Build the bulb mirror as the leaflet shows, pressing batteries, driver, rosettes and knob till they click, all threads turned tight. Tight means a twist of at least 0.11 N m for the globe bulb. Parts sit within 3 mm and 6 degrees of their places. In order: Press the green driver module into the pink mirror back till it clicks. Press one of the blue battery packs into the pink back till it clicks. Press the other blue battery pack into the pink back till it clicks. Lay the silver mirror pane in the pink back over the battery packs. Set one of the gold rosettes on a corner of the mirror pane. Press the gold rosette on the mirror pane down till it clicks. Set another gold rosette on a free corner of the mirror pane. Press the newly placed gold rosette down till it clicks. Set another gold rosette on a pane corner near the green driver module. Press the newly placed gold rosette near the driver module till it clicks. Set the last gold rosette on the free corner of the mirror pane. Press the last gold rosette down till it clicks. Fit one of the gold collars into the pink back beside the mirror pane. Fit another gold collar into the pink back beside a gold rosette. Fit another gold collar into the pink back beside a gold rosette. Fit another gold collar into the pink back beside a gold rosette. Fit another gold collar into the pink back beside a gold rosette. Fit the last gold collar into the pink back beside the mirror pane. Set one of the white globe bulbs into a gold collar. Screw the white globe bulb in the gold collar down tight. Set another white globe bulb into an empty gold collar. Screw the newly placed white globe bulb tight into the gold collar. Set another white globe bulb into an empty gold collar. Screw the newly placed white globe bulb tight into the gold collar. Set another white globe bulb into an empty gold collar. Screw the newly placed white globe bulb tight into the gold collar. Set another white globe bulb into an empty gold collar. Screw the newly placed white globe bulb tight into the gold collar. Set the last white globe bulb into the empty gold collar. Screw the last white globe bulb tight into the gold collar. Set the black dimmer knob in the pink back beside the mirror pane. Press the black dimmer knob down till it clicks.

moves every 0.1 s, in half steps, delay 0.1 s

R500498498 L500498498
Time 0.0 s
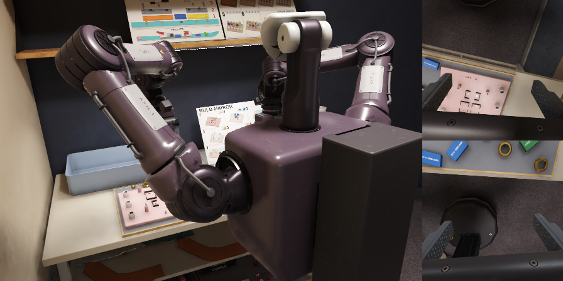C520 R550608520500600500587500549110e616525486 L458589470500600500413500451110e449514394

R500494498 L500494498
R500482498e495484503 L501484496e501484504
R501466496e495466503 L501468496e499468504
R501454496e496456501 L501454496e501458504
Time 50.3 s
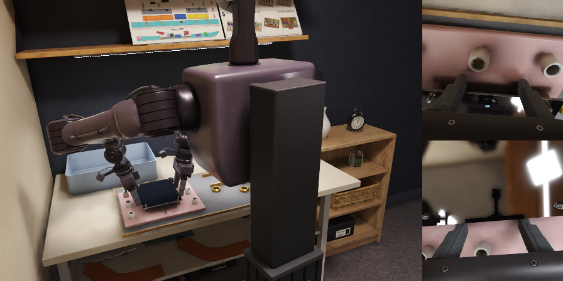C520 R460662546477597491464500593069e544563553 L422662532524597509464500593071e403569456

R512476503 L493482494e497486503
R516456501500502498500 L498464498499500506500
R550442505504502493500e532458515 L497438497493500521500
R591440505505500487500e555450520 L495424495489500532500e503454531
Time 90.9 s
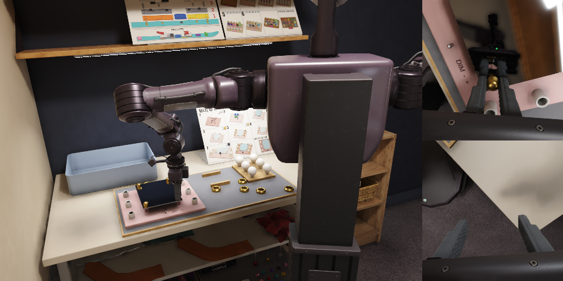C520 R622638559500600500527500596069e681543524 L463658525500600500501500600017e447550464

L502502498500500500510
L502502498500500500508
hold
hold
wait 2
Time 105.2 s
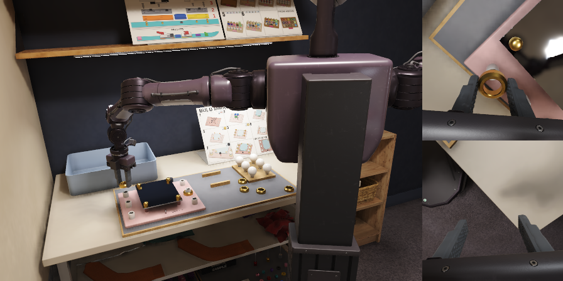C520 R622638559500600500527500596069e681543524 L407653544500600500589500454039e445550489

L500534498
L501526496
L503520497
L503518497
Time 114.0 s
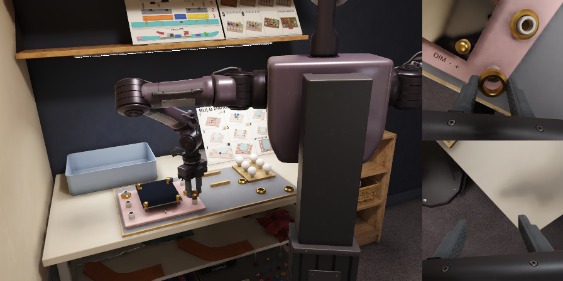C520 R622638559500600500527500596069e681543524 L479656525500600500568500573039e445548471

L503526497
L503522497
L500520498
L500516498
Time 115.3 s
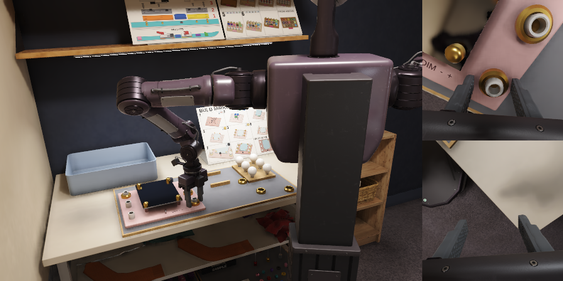C520 R622638559500600500527500596069e681543524 L478665525500600500568500573051e445548477

L502488498
L502472498
L505448503500498500500
L514422509500492500500
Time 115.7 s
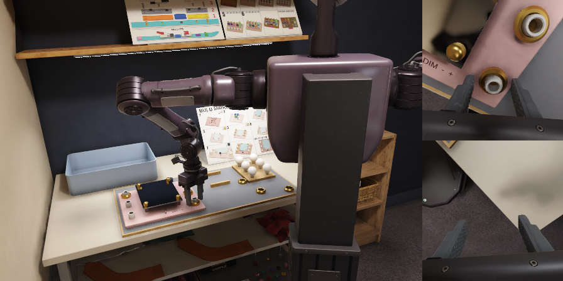C520 R622638559500600500527500596069e681543524 L479662525500600500568500573051e445547475

L533432528500480500500
L560472552500462500500
L580502573500452500503
L583514579498448500500
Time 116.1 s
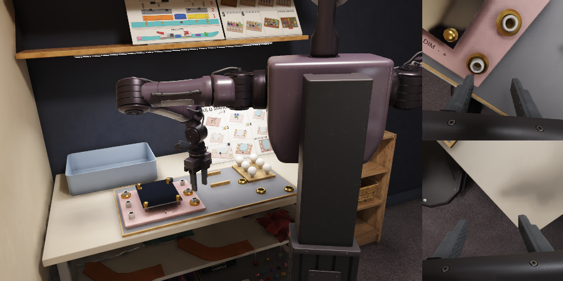C520 R622638559500600500527500596069e681543524 L486650532500600501555499583051e445548480

L583514578500446500504
L584514574500446500500e544512636
L585512572500448500505e556506629
L584512574502448500500
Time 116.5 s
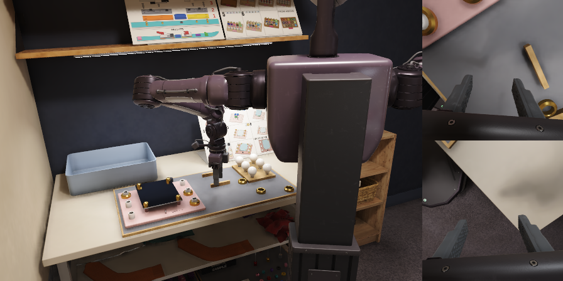C520 R622639560500600500527500596069e681543524 L504654550500600499518500598055e450551512

L582514573502448500500
L581514571500450500500
L567510558500460500500
L545506538502472500500
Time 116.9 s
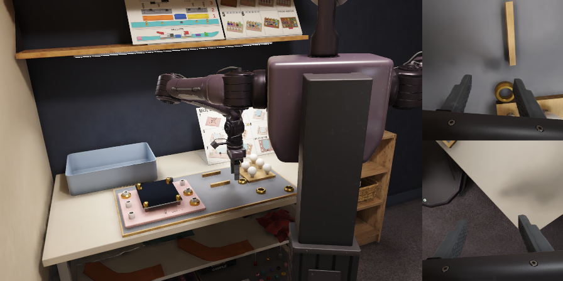C520 R622638559500600500527500596069e681543524 L522657567500600500479500598057e465554534

L522502519502484498500
L507500504500494498500
L500498498
hold
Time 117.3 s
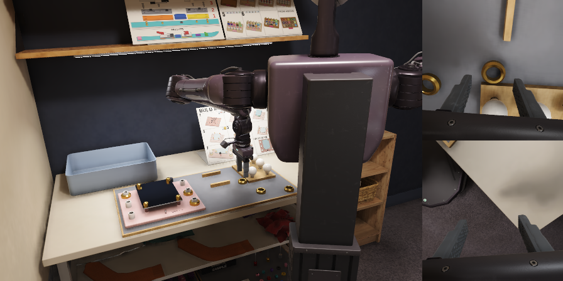C520 R622638559500600500527500596069e681543524 L529658573500600500466500594057e471556540

hold
hold
hold
L498500498
hold
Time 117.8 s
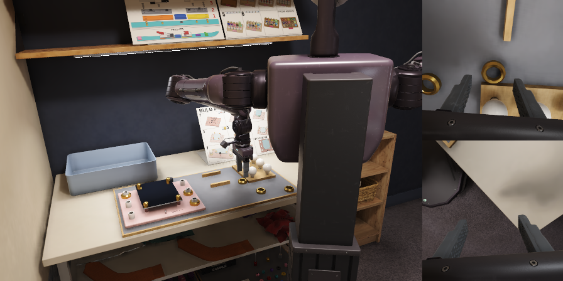C520 R622638559500600500527500596069e681543524 L529658573500600500466500594057e471556540

hold
hold
L500516500
L500534500
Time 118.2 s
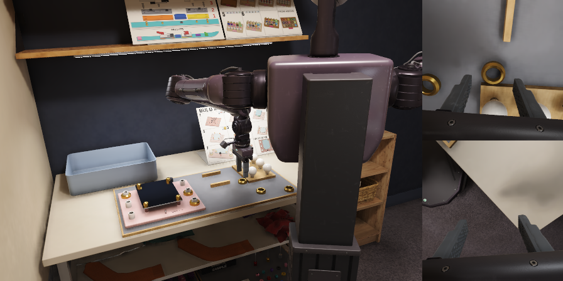C520 R622638559500600500527500596069e681543524 L528659573500600500466500594057e471556540

L500540498
L500536498
L500524498
L500510498502500500460
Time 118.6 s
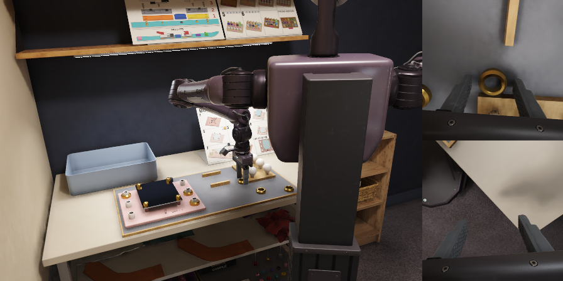C520 R622638559500600500527500596069e681543524 L528667573500600500466500594057e473560540

L502500498502500500460
L502498498500500500460
hold
L500498498500500500460
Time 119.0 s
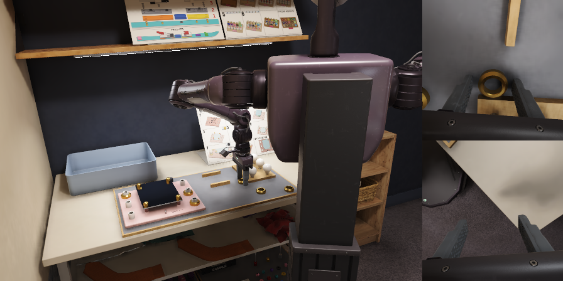C520 R622638559500600500527500596069e681543524 L528668573500600500466500594047e473561541

L500498498500500500461
L500494498
L500478498e501484504
L495460497
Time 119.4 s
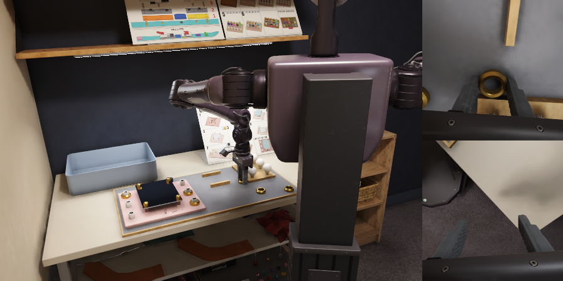C520 R622638559500600500527500596069e681543524 L529667573500600500466500594039e473561541

L470442496
L441436491
L409456486
L388480486500502500500
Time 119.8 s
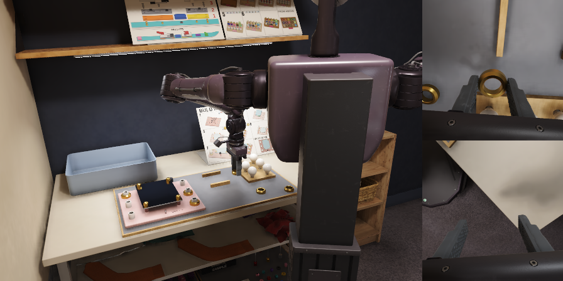C520 R622639559500600500527500596069e681543524 L520655572500600500466500594039e466554536

L381492484
L381492484
L383492485
L383492485500502502500
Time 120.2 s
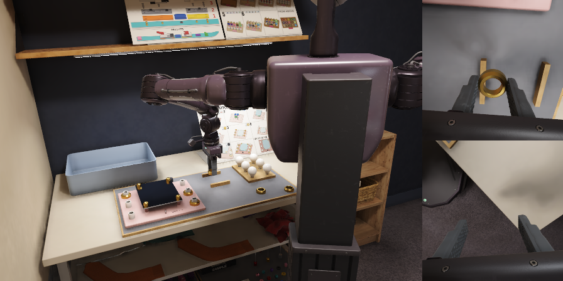C520 R621638559500600500527500596069e681543524 L493653569500600500467500594039e453552518

L385492485
L390492486
L417492488500502500500
L449494491
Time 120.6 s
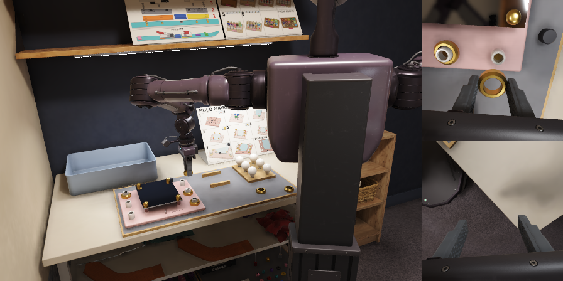C520 R622638559500600500527500596069e681543524 L468652566500600500468500595039e447550504

L477496495
hold
hold
hold
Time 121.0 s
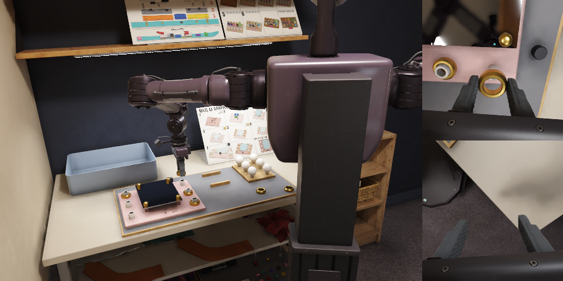C520 R622638559500600500527500596069e681543524 L463651565500600500469500595039e447550500

hold
hold
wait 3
L504514499
L504532499
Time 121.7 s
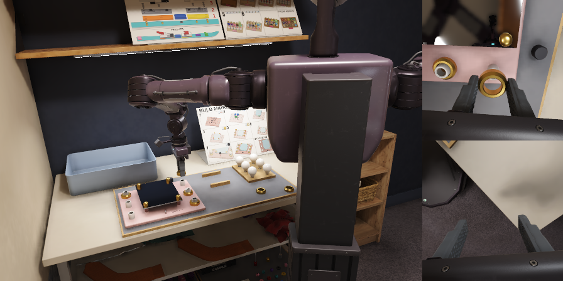C520 R622638559500600500527500596069e681543524 L463652565500600500469500595039e447550501

L502538498
L502534498502500500500
L503528497
L500520498
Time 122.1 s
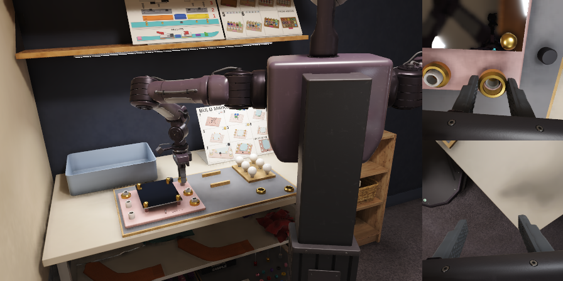C520 R622638559500600500527500596069e681543524 L463660565500600500469500595039e447551504

L500518498
L502516498
L502508498
hold
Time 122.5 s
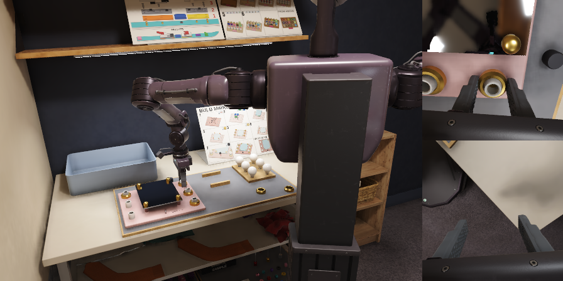C520 R622638559500600500527500596069e681543524 L463664565500600500469500595039e448552506

hold
L500498498500500500512
hold
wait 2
L503498497
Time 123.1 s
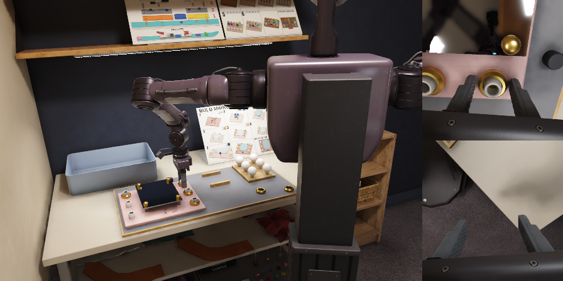C520 R622638559500600500527500596069e681543524 L463664565500600500468500595051e448552506

hold
L500488498
L500472498
L509446498
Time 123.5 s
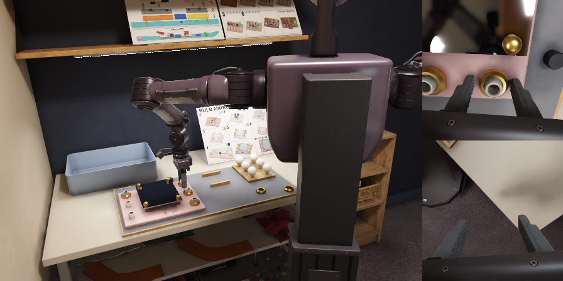C520 R622638559500600500527500596069e681543524 L463664565500600500469500595051e448552505

L520420494
L548430488
L584470481
L609502479500500500503e508500539
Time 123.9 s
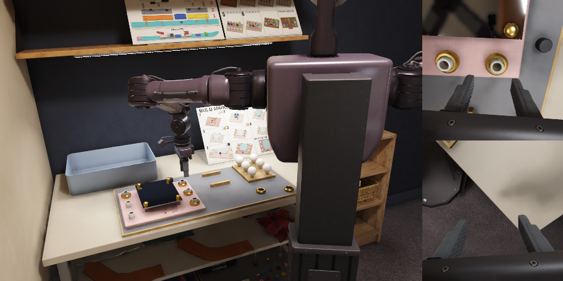C520 R622638559500600500527500596069e681543524 L468650564500600501468500595051e447550500

L615512478e514502550
L613512478500500500500e520502560
L614512474e528508568
L614510474
